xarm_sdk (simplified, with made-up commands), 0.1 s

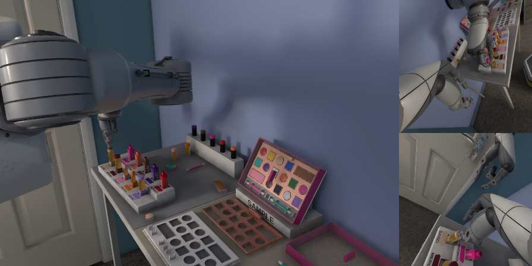R 485 353 101, 0 0 -100, 37 93 0, 14, tips 15 30 133, 16 73 135, 6 47 80, -11 43 71. L 523 501 162, 0 0 -100, -56 83 0, 14, tips 15 -29 135, 17 -73 135, 7 -47 80, -11 -43 71. Camera -79 -683 614, 64 66 -39, 71 -71 -3
right.set_servo_cartesian([485.0, 353.1, 101.4, -179.8, -0.1, 158.4])
right.set_gripper_position(115)
right.move_thumb(15.2, 29.7, 133.3)
right.move_index(16.3, 72.8, 135.3)
right.move_middle(6.4, 46.9, 79.6)
right.move_ring(-10.7, 43.3, 71.2)
left.set_servo_cartesian([523.4, 501.3, 162.0, 179.8, 0.0, -146.2])
left.set_gripper_position(118)
left.move_thumb(15.0, -29.0, 134.7)
left.move_index(16.5, -72.6, 135.4)
left.move_middle(6.7, -46.6, 79.9)
left.move_ring(-11.0, -43.4, 70.9)

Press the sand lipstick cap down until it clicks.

right.set_servo_cartesian([485.2, 350.8, 87.3, -180.0, 0.1, 158.4])
right.set_gripper_position(116)
right.move_thumb(14.7, 29.0, 133.7)
right.move_index(16.5, 72.5, 134.9)
right.move_middle(6.2, 47.2, 79.9)
right.move_ring(-10.7, 43.5, 71.1)
left.set_servo_cartesian([523.5, 500.6, 162.0, 179.8, -0.1, -146.2])
left.move_thumb(14.7, -29.1, 134.7)
left.move_index(15.6, -73.0, 134.8)
left.move_middle(7.1, -46.7, 80.1)
left.move_ring(-11.0, -43.4, 71.0)
